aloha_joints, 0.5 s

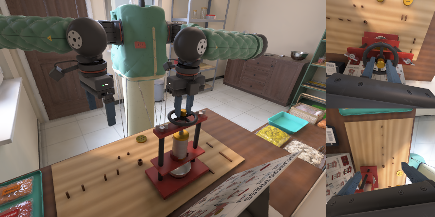R joints 98 57 -94 107 94 -91 117, 754 -320 316, 0 0 -100, -92 -40 0, 110. L joints 88 20 -84 91 88 -96 -103, 802 -69 302, 0 0 -100, -10 99 0, 31. Torso joints 734. Base. Camera 1212 -306 571, -81 33 -49, 36 93 3
[1.538, 0.347, -1.461, 1.587, 1.536, -1.668, -1.803, 0.28, 1.704, 0.996, -1.647, 1.875, 1.643, -1.581, 2.040, 1.00, 0.734, 0.000, 0.000, 0.000]

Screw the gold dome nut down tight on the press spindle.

[1.534, 0.348, -1.452, 1.590, 1.529, -1.671, -0.669, 0.28, 1.705, 0.996, -1.646, 1.875, 1.644, -1.582, 2.040, 1.00, 0.733, 0.000, 0.000, 0.000]
